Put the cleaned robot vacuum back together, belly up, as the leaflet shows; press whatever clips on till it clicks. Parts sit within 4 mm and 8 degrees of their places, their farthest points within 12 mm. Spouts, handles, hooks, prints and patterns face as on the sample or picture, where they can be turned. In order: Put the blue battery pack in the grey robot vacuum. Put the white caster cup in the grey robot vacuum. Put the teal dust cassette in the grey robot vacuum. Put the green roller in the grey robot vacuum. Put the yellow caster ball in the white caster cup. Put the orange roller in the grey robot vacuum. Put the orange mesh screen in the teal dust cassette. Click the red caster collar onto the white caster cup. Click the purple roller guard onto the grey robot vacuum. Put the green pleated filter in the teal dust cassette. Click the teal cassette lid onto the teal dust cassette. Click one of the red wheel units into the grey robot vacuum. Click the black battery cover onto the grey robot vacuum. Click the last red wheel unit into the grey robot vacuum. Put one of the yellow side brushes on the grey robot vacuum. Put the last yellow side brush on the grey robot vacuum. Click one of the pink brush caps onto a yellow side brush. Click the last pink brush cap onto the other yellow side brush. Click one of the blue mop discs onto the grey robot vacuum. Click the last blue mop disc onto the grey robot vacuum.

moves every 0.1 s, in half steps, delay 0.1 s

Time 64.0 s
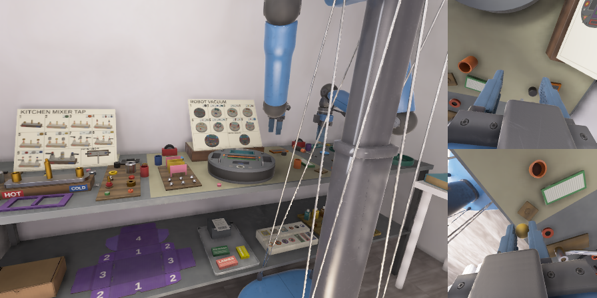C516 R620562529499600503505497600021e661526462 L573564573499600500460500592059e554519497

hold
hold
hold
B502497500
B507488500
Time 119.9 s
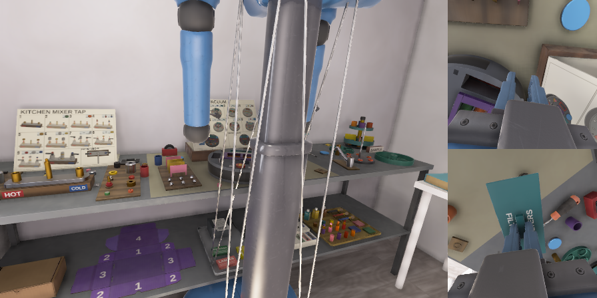C516 R606563587505598518510482598011e583539507 L470575540499600506473494596024e474542461

B499564500
B500562500
B501561500
B500558500
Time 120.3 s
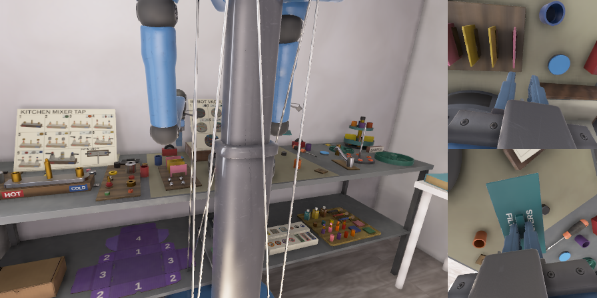C516 R579563577505598518510481598011e556539497 L443575531499600506473494596024e447542451

B500555500
B500552500
B500549500
B500545500
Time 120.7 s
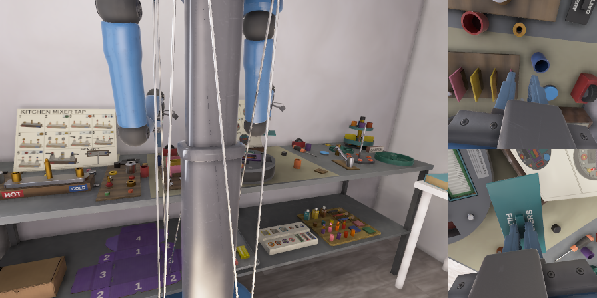C516 R556563569505598518509482598011e533539489 L420575523499600506473494596024e424542443

B500541500
B500537500
B500533500
B500529500
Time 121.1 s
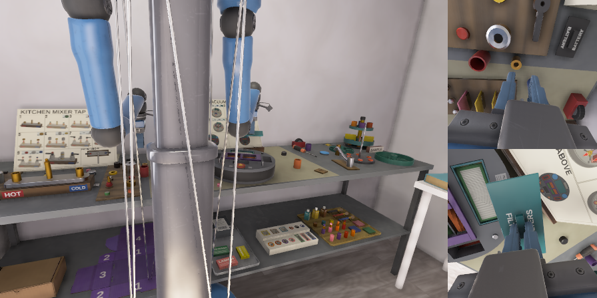C516 R538562563505598518509481598011e515539483 L402575517499600506473494596024e406542437

B500525500
B500520500
B500514500
B500509500
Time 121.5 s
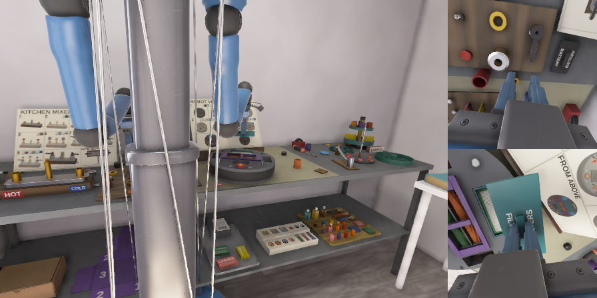C516 R528562559505598518509481598011e505539480 L392575513499600506473494596024e396542434

B500505500
hold
hold
hold
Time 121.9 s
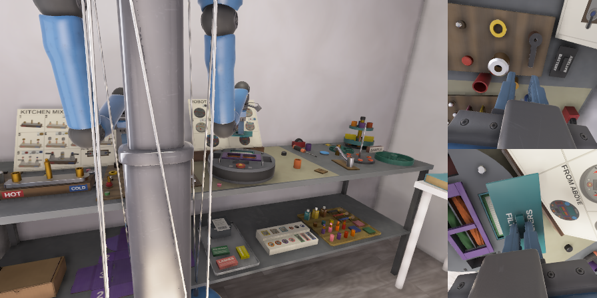C516 R525563558505598518510482598011e502539479 L390575512499600506473494596024e393542433

hold
hold
R506516483496500501500 L488500534498500499500
R514536465489500502500 L477500571494500500500
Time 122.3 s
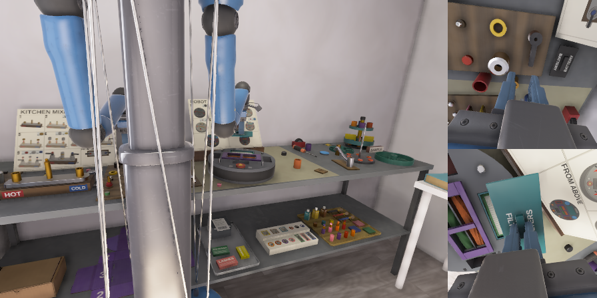C516 R526563558505598518510482598011e502539479 L390575512499600506473494596024e393542433

R516552459483500505500 L470498591492500499500
R516558461482500504500 L470498598492500497500
R510554472482500504500 L472498586496500499500
R503542484485498505500 L479498567
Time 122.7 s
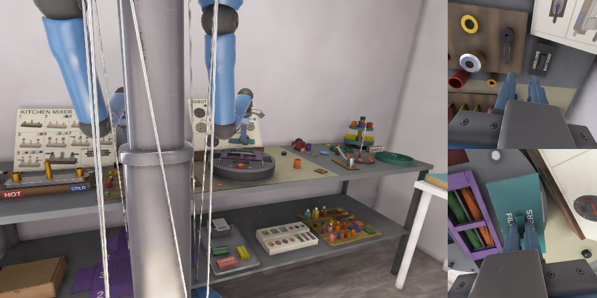C516 R529574549502600505510494599011e502540475 L383575533500600500473500596024e390535457

R501522492492498504500 L487498536
hold
hold
hold
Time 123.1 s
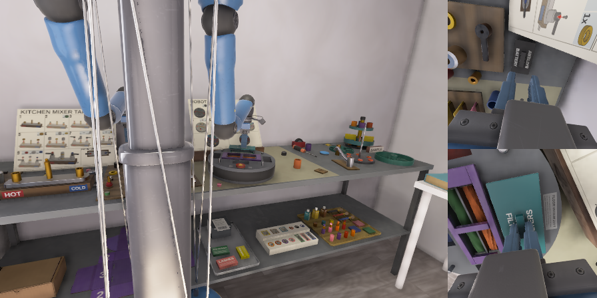C516 R529579548500600500509500600011e503540475 L381575540500600500473500596024e389533462

hold
hold
R499500502
hold
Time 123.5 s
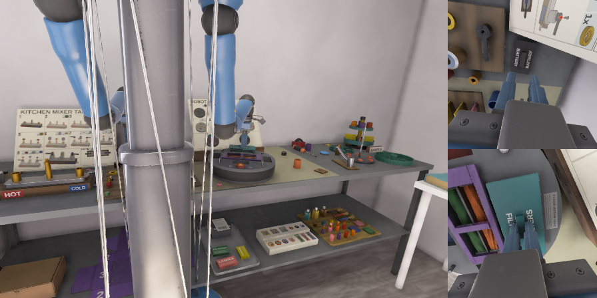C516 R529579548500600500509500600011e503540475 L381575539500600500473500596024e389533461

hold
R500498500
hold
hold
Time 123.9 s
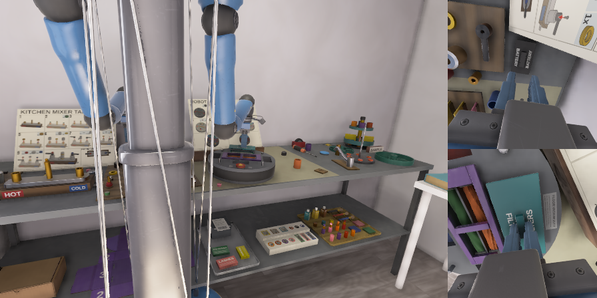C516 R529579548500600500509500600011e503540476 L381575539500600500473500596024e389533461

R500514500498502499500
R503528499
R501530498
R501522498
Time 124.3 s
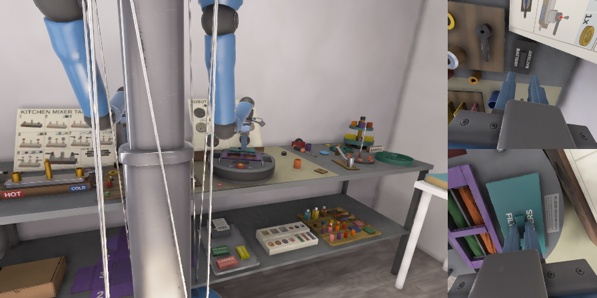C516 R529583548500600499510501600011e502540475 L381575539500600500473500596024e389533461

R500512500
hold
hold
hold
R500512500
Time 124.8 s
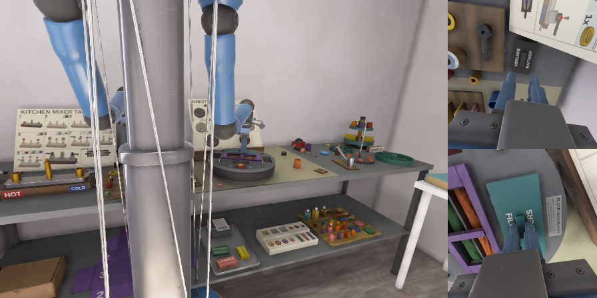C516 R529585548500600500510500600011e502540475 L381575539500600500473500596024e389533461

R500520500
R500526500
R502532501
hold
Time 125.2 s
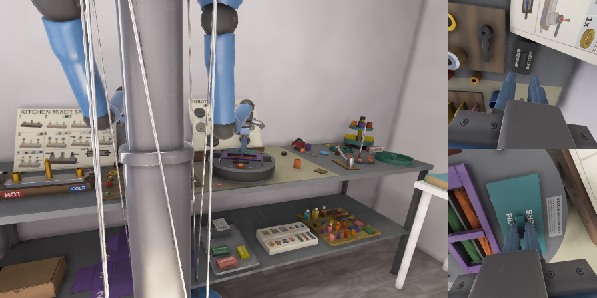C516 R529585548500600500510500600011e502540475 L380575538500600501473499596024e390533461

R500530500
R500518500
R500506500
R500502500
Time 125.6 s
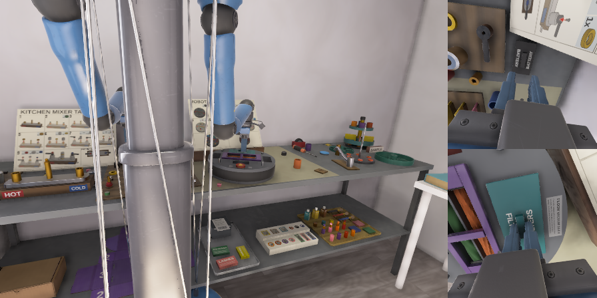C516 R529585548500600500510500600011e502540475 L381575539500600500473500596024e389533461

hold
hold
R500502500500500500510
R500500500500500500507
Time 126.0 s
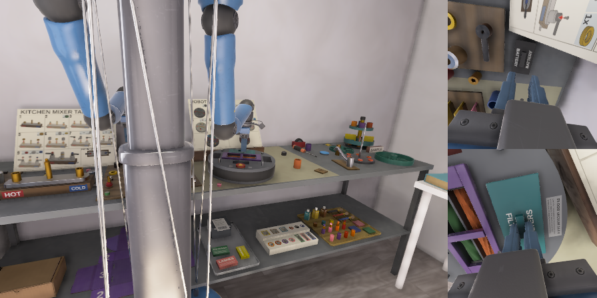C516 R529585548500600500510500600011e502540475 L381575539500600500473500596024e389533461

hold
hold
hold
hold
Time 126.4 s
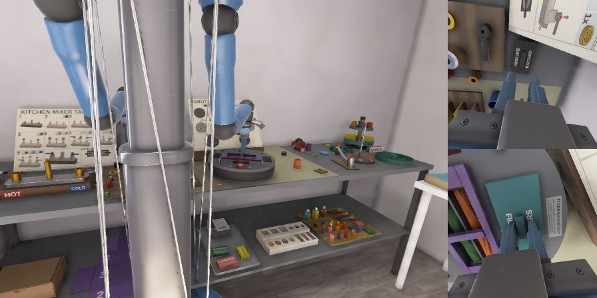C516 R529585548500600500510500600018e502540475 L381575539500600500473500596024e389533461

hold
hold
hold
R500478500500500500510 L502526501
R496456499 L502552501
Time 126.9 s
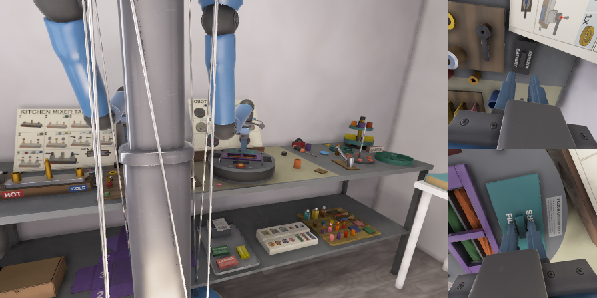C516 R529585548500600500510500600018e502540475 L381575539500600500473500596024e389533461

R470448494507496498500 L500566500498500499500
R439454487512492496500 L500570500
R412472478510492497500 L501562498
R398492471506492500500 L501546498
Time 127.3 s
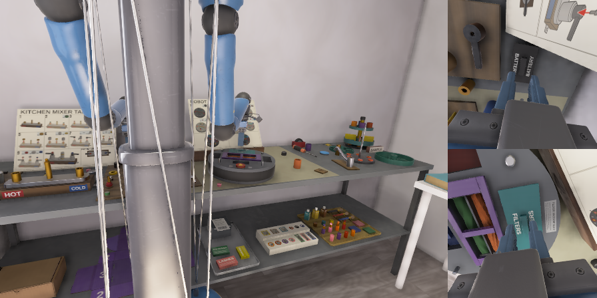C516 R523575547502600505507495600028e500541471 L381589540500600499473501596024e390533461

R392502469503492503500 L500524500
R392502471501492503500 L500506500
R392502471499490502500
R392504471499490504500
